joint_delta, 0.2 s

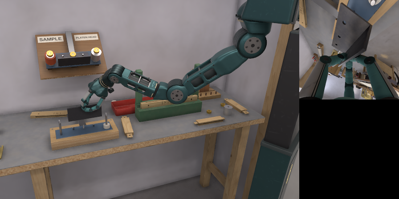R joints -33 44 68 -28 -64 -104, 654 360 184, 34 47 -82, -87 49 -8, 1, tips 0 -14 152, 6 3 149, -5 3 148. Torso joints 751. Base. Camera -251 1032 745, 56 -71 -42, -78 -63 2

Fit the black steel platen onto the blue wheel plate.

R489493443458550557524t500529481i473485476m524485477 B500500500
